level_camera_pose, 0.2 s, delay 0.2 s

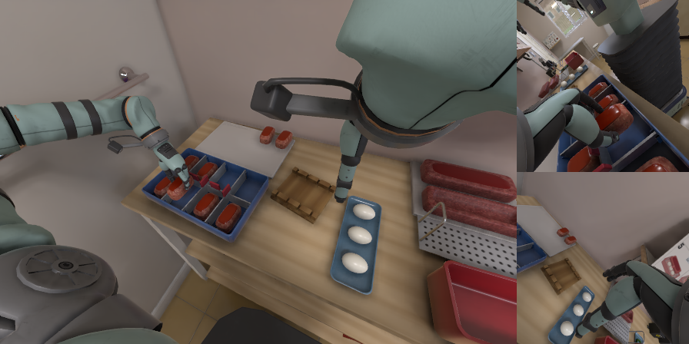R 104 189 178, 0 100 0, 43 0 90, 81, tips 13 -10 103, 18 89 104, 3 90 105. L -237 415 343, -6 99 -13, -88 0 48, 20, tips 12 -16 104, 12 -62 105, 5 -37 55. Base. Head 26 41. Camera 491, -4 74 67, 100 6 0
R526547295500600500543500590081t500500500i500500500m500500500 L441604336494599487412500548020t500500500i500500500m500500500 B500500500 E500500

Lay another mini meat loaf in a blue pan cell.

L441612336494599487412501548006t500494499i501506499
